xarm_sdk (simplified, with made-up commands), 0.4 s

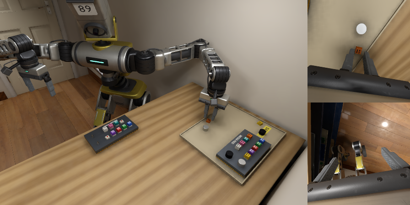R 306 -175 138, 0 0 -100, 0 -100 0, 110. L 123 552 41, 0 0 -100, -25 -97 0, 24. Base. Camera 775 509 563, -76 -26 -59, -32 95 0
right.set_servo_cartesian([305.7, -174.6, 137.9, -179.9, 0.1, 0.0])
right.set_gripper_position(850)
left.set_servo_cartesian([123.3, 551.5, 40.7, 179.8, -0.1, -14.7])
left.set_gripper_position(183)
base.move(0.0, 0.0, 0.0)

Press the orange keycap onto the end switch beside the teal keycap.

right.set_servo_cartesian([305.9, -174.5, 138.1, -179.9, 0.1, 0.0])
left.set_servo_cartesian([123.5, 551.2, 27.7, 180.1, -0.1, -14.4])
